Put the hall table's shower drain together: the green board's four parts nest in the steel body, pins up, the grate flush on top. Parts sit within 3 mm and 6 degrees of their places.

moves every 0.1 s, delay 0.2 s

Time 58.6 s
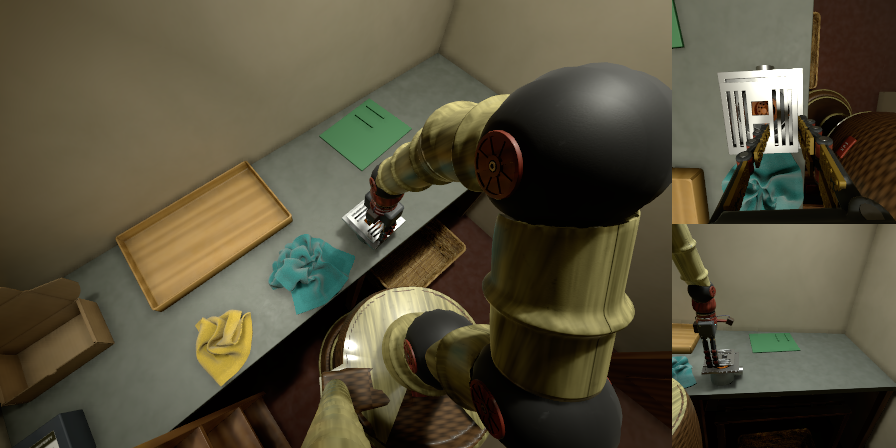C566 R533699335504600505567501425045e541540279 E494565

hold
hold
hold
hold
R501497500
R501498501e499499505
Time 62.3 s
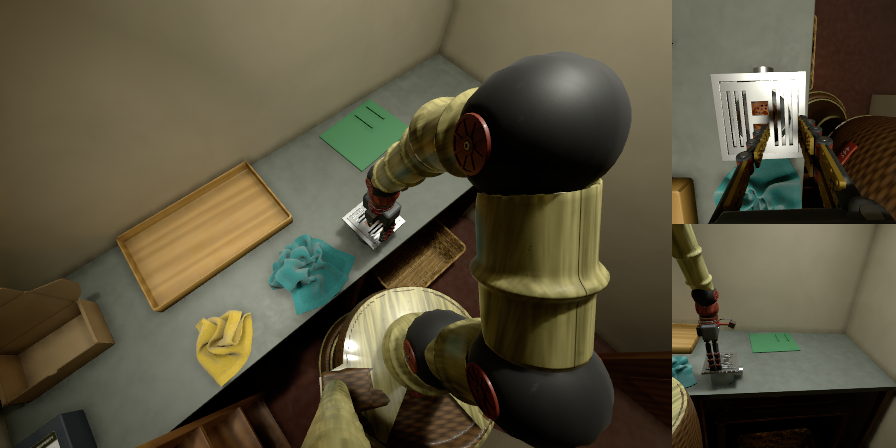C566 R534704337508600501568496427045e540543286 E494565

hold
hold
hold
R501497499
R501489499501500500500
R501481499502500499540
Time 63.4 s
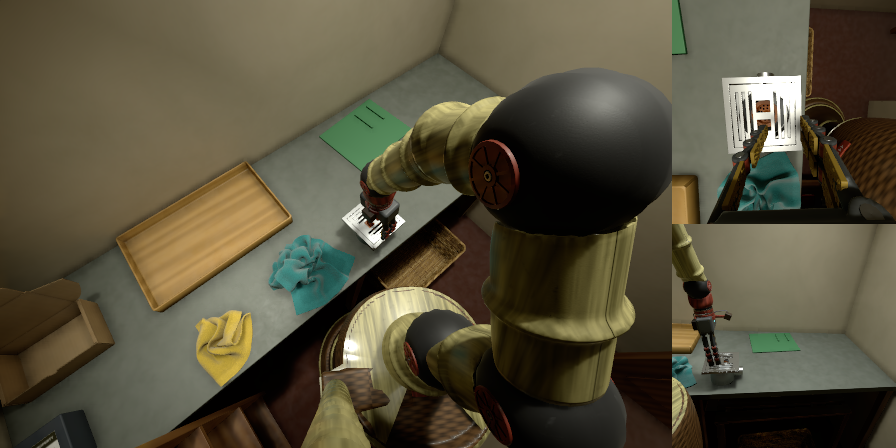C566 R534695337516598508567495426053e540540276 E494565

R490479494512500483540
R489481492512500484536
R488482491512500484500
R488483489512500484500
R487484489512501484500
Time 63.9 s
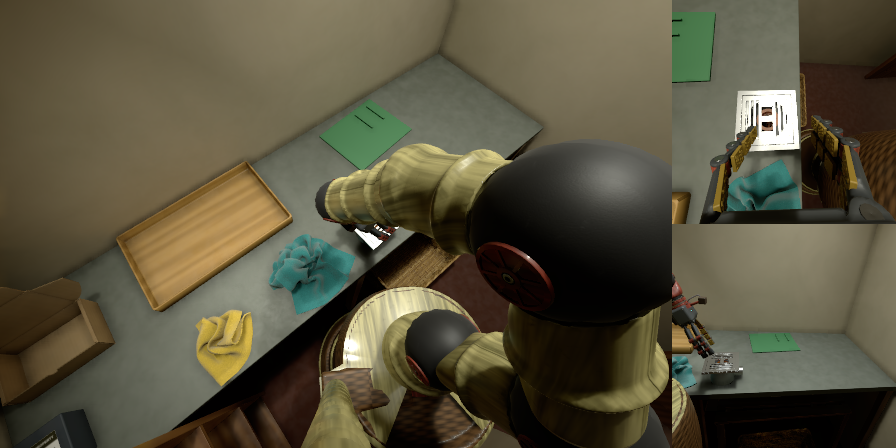C566 R529685335543586527566491425091e537542265 E494565

R487485489511501484500
R487486489510500485500
R488487489507500488500
R490488490505501493500
R495492493502501497500
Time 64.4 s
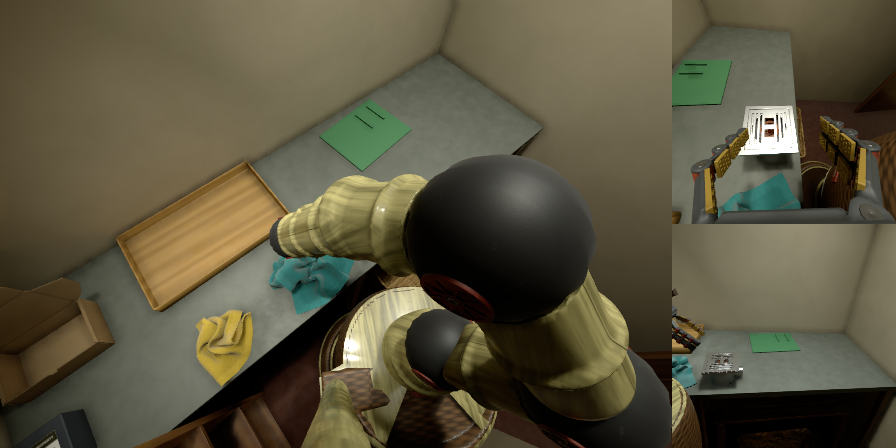C566 R522677330564564543563488424109e527546266 E494565

hold
hold
hold
hold
hold
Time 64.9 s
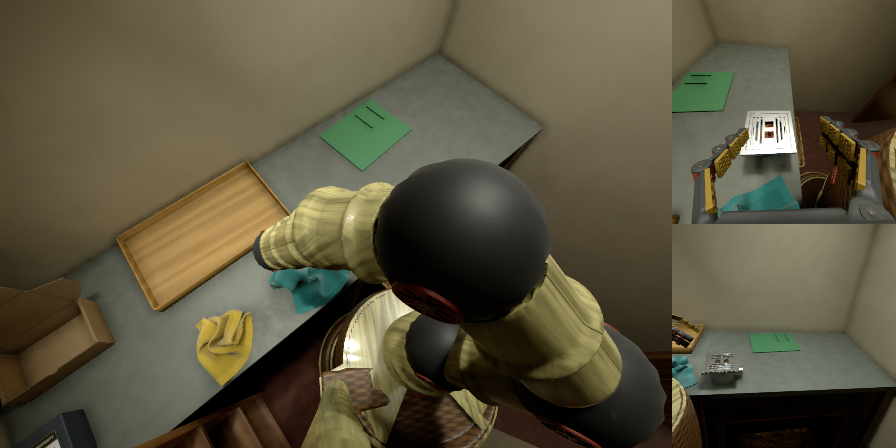C566 R520674328568558545562487423109e523547266 E494565

hold
hold
hold
hold
hold
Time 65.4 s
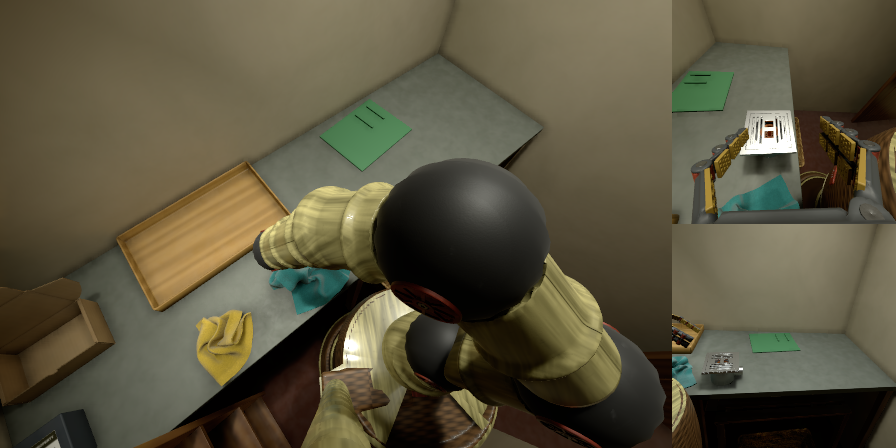C566 R519674328568558545562487423109e523547266 E494565

hold
hold
hold
hold
hold
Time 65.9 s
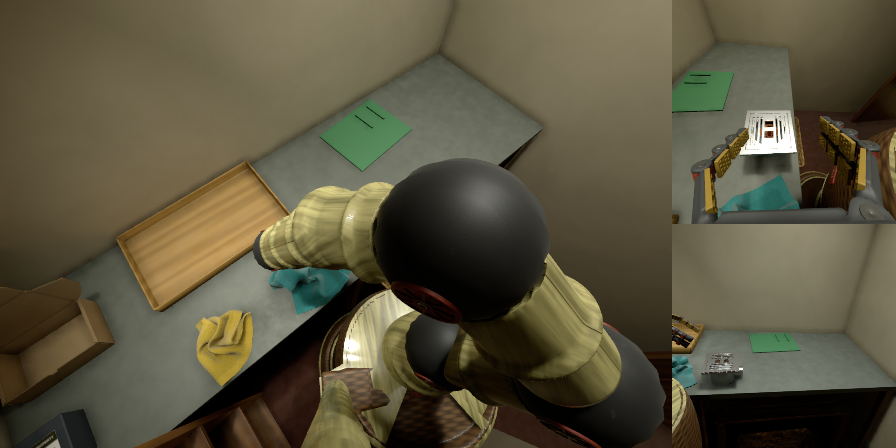C566 R519674328568558545562487423109e523547266 E494565

done
